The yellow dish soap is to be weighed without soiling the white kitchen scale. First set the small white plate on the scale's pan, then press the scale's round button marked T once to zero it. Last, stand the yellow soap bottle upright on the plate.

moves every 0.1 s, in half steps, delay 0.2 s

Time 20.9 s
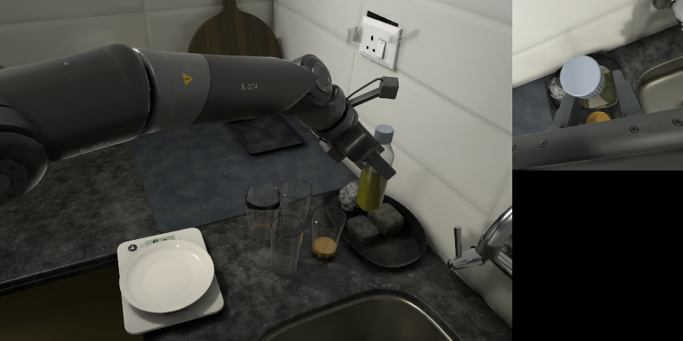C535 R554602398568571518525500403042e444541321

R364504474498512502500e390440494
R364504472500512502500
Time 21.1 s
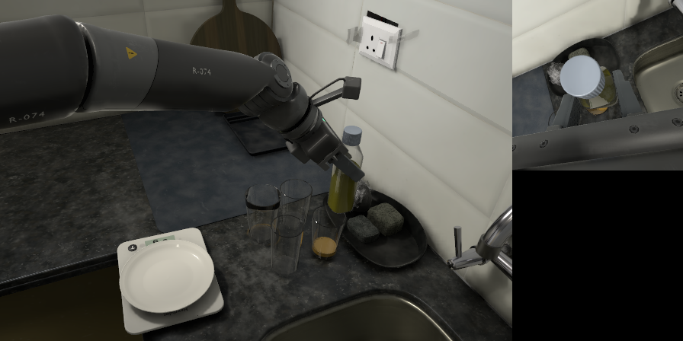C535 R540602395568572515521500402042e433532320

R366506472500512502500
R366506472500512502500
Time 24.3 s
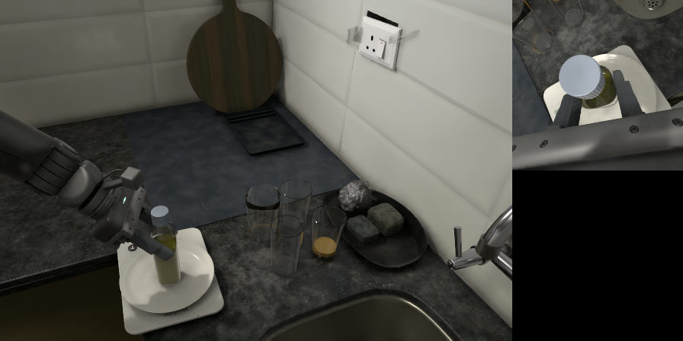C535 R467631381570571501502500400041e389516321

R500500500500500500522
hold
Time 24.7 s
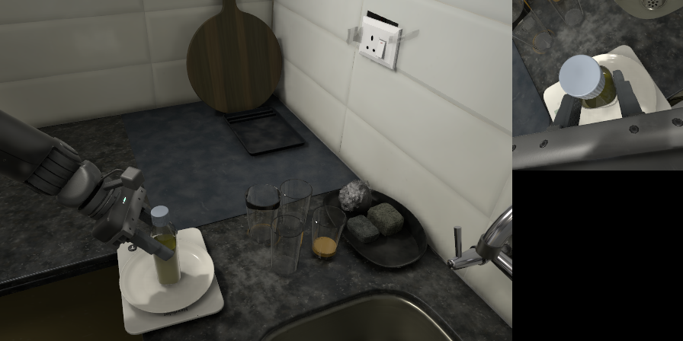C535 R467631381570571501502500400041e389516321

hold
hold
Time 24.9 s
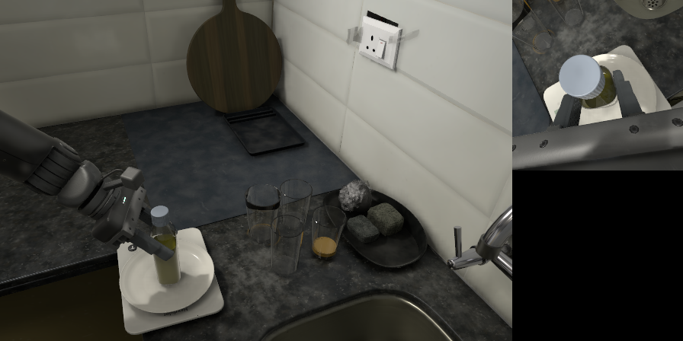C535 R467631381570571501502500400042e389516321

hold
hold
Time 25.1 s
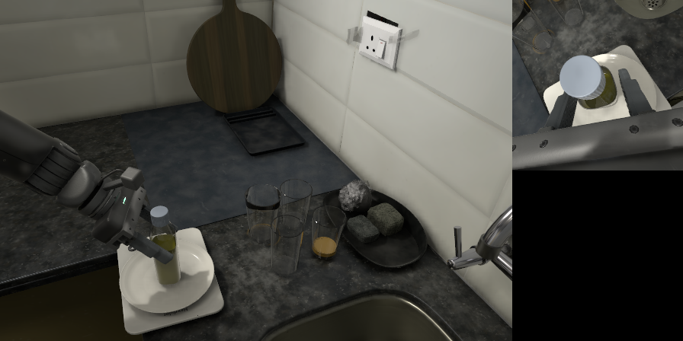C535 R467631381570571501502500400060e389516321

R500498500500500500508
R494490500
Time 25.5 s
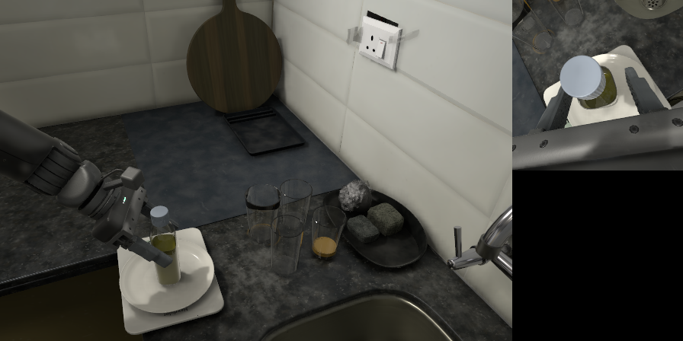C535 R467631381570571501502500400071e389516321

R468426499500500500511
R464408499
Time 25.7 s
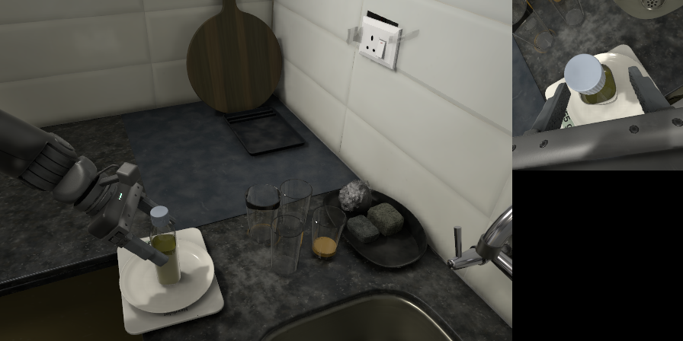C535 R465629381569572501502500400084e385516321

R466404499
R472416500
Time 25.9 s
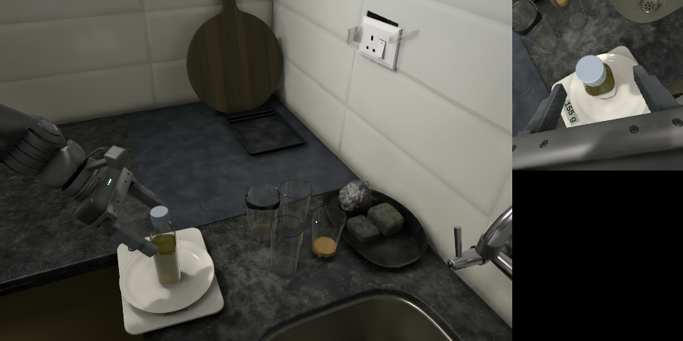C535 R461620381570572501502500400091e373515320

R478436500e440510479
R488464500
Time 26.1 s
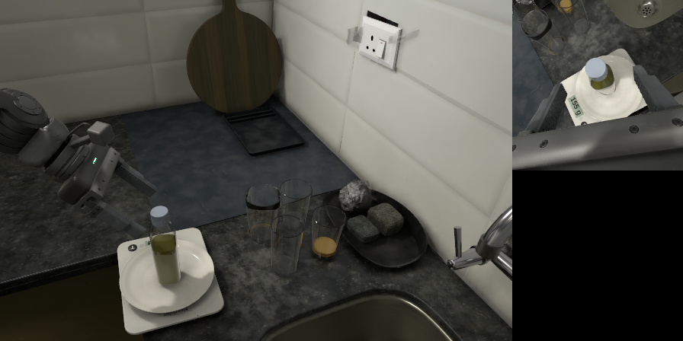C535 R458610381570572501502500400091e360516318

R496486500500500500503
R500498500
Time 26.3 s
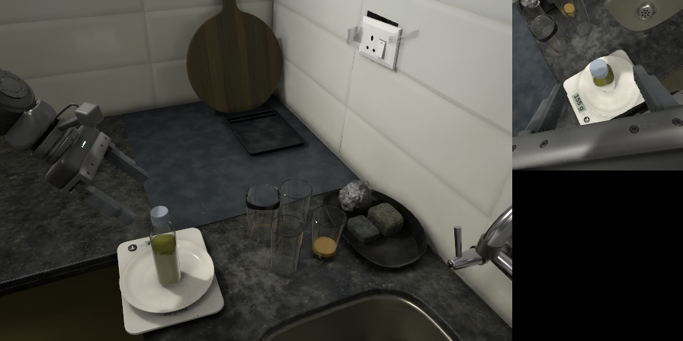C535 R456604381569572501502500400091e353518315

hold
hold
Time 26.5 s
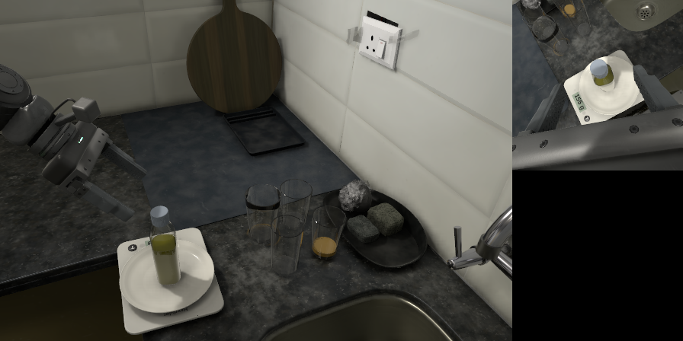C535 R456603381569572501502500400091e351518314

hold
hold
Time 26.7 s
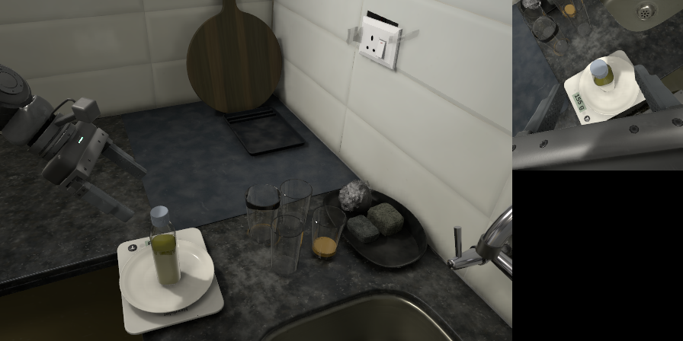C535 R456603381569572502502500400094e351518314

hold
hold
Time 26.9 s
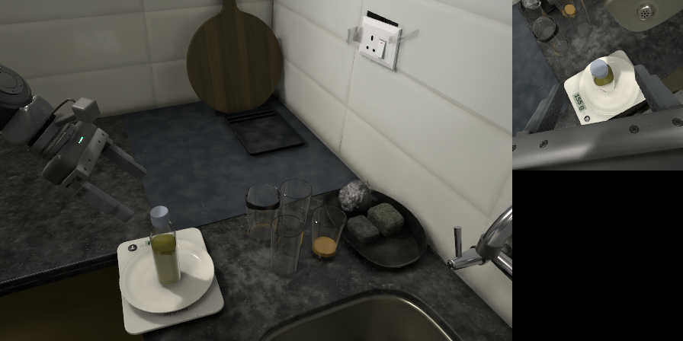C535 R456603381569572501502500400094e351518314

hold
hold
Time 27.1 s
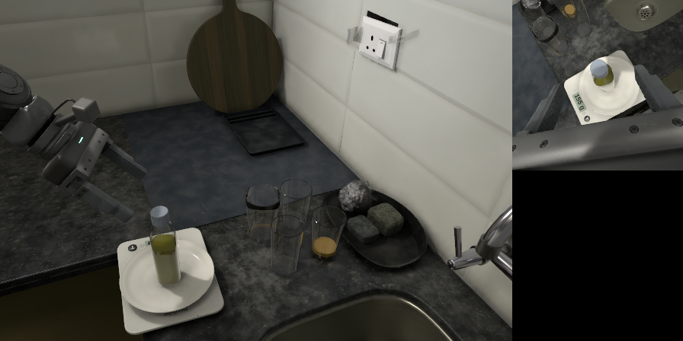C535 R456603381569572501502500400094e351518314

hold
hold
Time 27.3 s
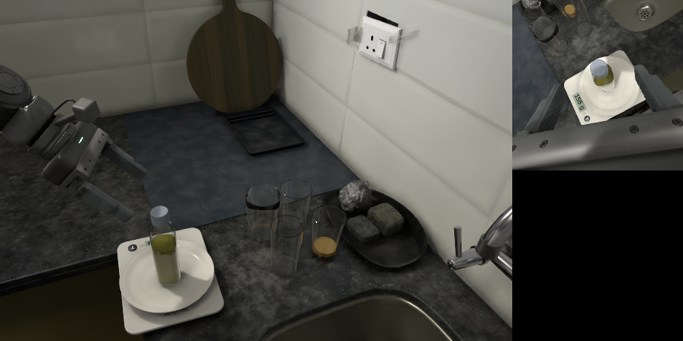C535 R456603381569572501502500400094e351518314

hold
hold
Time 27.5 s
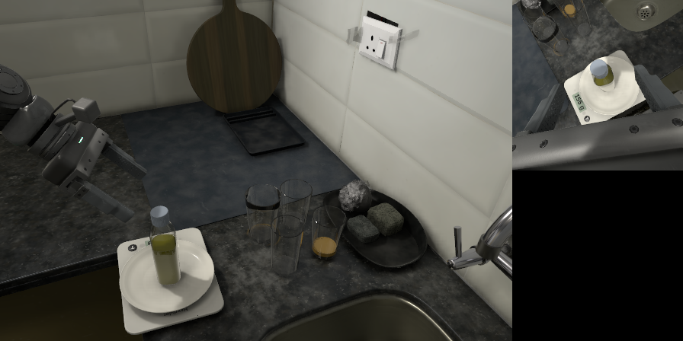C535 R456603381569572501502500400094e351518314

done
